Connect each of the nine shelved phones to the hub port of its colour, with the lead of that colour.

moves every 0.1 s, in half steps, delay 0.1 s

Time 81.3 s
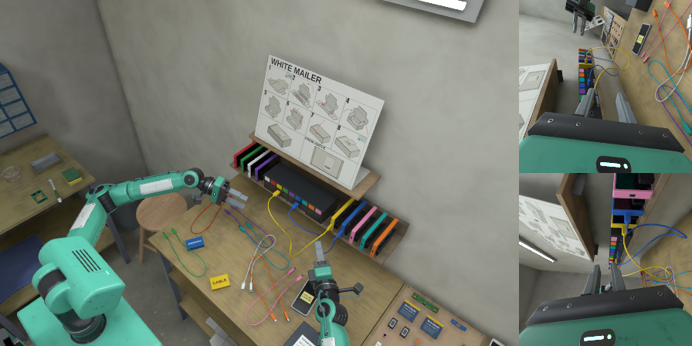C544 R542738416493493600524597508019e538755270 L483753471589531466472595513042e344757482

R493488507509478472500 L480534491512512533500
R491486508509478472500 L479532490512514533500
R488486508509478472500 L476530487513514531500
R488488508508478471500 L475530485513512531500
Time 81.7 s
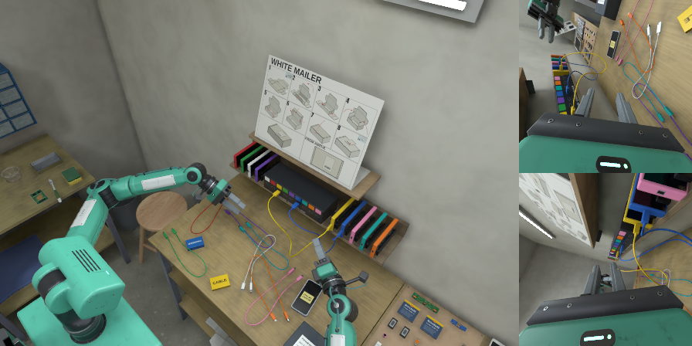C544 R541736418474491596541589520019e535770278 L479761469574555462452584525042e347751484

R488490508508478471500 L476528487513512531500e527470505
R490488507509476472500 L476528487513512531500e530466505
R490490507508476473500 L476530487513512531500e532476502
R490490507506478472531 L475528488512514533500e540480501
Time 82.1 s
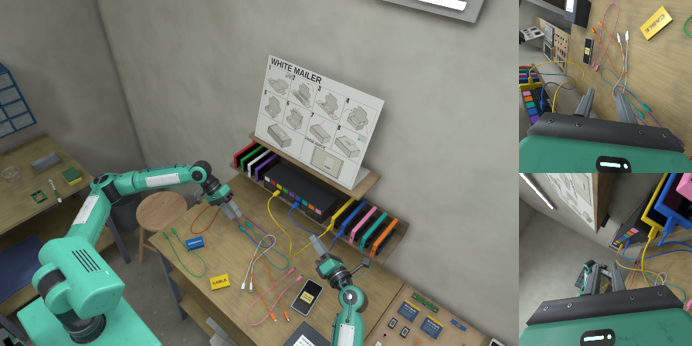C544 R539734420455492589555577534019e536774289 L474768466555574462436567538042e352744485

R490490507508478471500 L475528488513514534500
R490492507508478471500 L475528488515512533500
R490492507506478472500 L475526488513512531500
R489492505506478472500 L475526488513512531500
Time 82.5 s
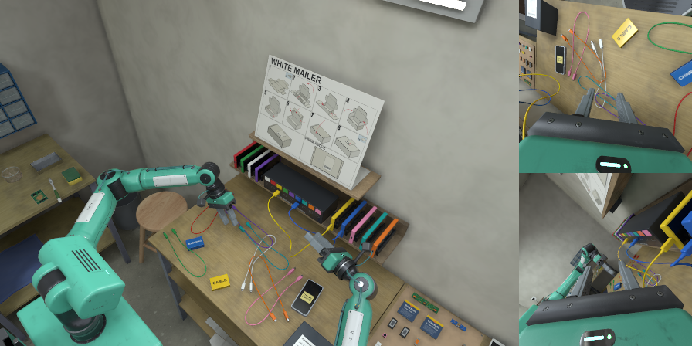C544 R537732421439499580563561549050e537772300 L468774464530589466426545551042e359740485

R491492505506476472500 L473526489513512531500
R491492505508476471500 L473524489513512531500
R491492505509478472500 L475524491512514533500
R491494505508478473500 L476522489512516530500
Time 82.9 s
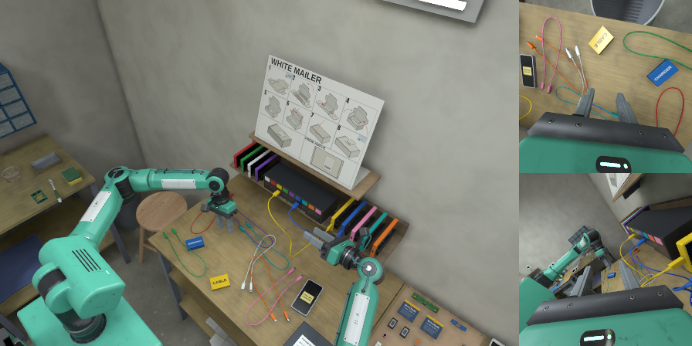C544 R536731423427509567564544563050e538767310 L463780461505596473424521561042e368737484

R493494504506478472500 L475522488509518527500
R491492505508478471500 L476522489508522526500
R493494507508478471500 L479522492506526521500e537492493
R494496505508478471500 L482520495504530518500
